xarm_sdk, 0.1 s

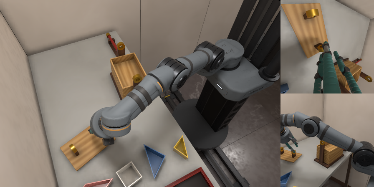R 735 44 98, 15 -51 -85, 70 -55 46, 46. Base. Camera 753 460 838, -27 -53 -81, -90 45 1
arm.set_servo_cartesian([735.1, 43.8, 97.6, 151.7, 15.9, 43.2])
arm.set_gripper_position(307)
base.move(0.0, 0.0, 0.0)

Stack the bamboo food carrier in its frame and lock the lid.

arm.set_servo_cartesian([736.5, 39.7, 71.6, 151.8, 15.4, 42.8])
